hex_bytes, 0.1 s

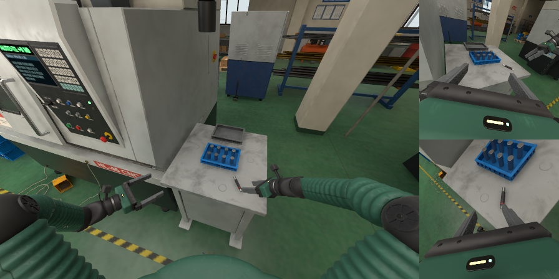R 207 665 368, -47 77 43, 81 18 56, 68. L -257 595 338, 70 28 65, 68 3 -74, 110. Base. Head 0 42. Camera 827, 0 67 74, 100 0 0

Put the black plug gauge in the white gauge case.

8338468A476777685E6FB800800800800800800000800800800800800
